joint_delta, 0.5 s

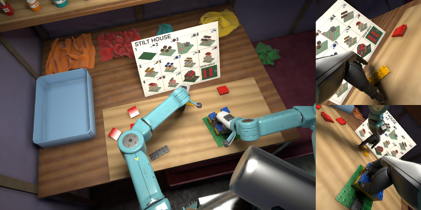R joints 86 35 -86 130 40 -89 81, 456 -74 864, 0 0 -100, 98 21 0, 25, tips 17 26 124, 25 66 125, 6 66 125. L joints 92 18 -91 74 56 -55 46, 653 40 830, 0 0 -100, -94 35 0, 70, tips 15 12 123, 16 -101 125, 6 -44 74. Torso joints 218. Base. Camera 114 217 1851, 46 -4 -89, -20 -98 -7

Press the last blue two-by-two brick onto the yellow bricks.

R481498484488471512499485t504538483i496479492m499481492 L500498500494503501496501t500500500i500496498m500500500 B500500500
